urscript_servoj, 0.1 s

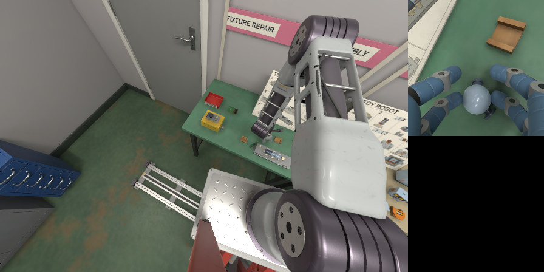R joints -5 76 116 37 -46 136, 606 -67 787, 45 -39 -80, -88 -33 -34, 32, tips 18 -24 147, 18 24 147, -18 26 147, -18 -25 147. Torso joints 623. Base. Camera 102 208 1573, 42 13 -90, 29 -96 0
servoj([-0.0845, 1.3338, 2.0199, 0.6427, -0.8023, 2.3803])
rq_move(190)
set_thumb([0.018, -0.024, 0.147])
set_index([0.018, 0.024, 0.147])
set_middle([-0.018, 0.026, 0.147])
set_ring([-0.018, -0.025, 0.147])
set_torso([0.623])
set_base([0.000, 0.000, 0.0000])

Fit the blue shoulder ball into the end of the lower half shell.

servoj([-0.0855, 1.2805, 2.0754, 0.6293, -0.8173, 2.2928])
set_thumb([0.018, -0.025, 0.147])
set_index([0.018, 0.025, 0.146])
set_middle([-0.018, 0.022, 0.146])
set_ring([-0.018, -0.021, 0.146])
